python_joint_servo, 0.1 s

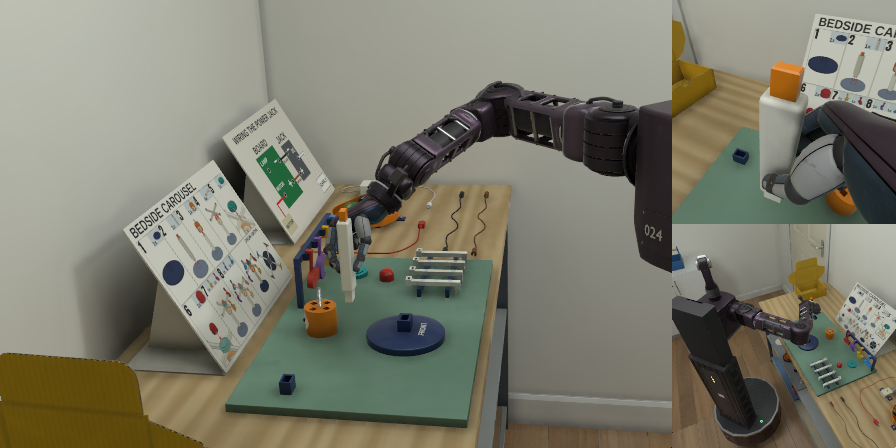R joints 91 99 -100 122 54 -40 92, 440 -375 191, 37 44 -82, 76 -65 -1, 15, tips 13 24 105, 20 52 105, 5 51 106, -8 34 48, -18 34 43. Torso joints 626. Base. Camera 1028 799 730, -41 -85 -34, -88 46 -7
arm.servo_j([1.582, 1.736, -1.754, 2.137, 0.936, -0.706, 1.608])
arm.gripper.move(0.015)
arm.move_thumb(0.013, 0.024, 0.105)
arm.move_index(0.020, 0.052, 0.105)
arm.move_middle(0.005, 0.051, 0.106)
arm.move_ring(-0.008, 0.034, 0.048)
arm.move_little(-0.018, 0.034, 0.043)
torso.move(0.626)
base.move(0.000, 0.000, 0.000)

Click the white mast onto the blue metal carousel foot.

arm.servo_j([1.587, 1.964, -1.784, 2.247, 1.030, -0.649, 1.433])
arm.gripper.move(0.000)
arm.move_thumb(0.015, 0.040, 0.100)
arm.move_index(0.019, 0.045, 0.103)
arm.move_middle(0.005, 0.043, 0.102)
arm.move_ring(-0.008, 0.035, 0.047)
arm.move_little(-0.018, 0.035, 0.043)
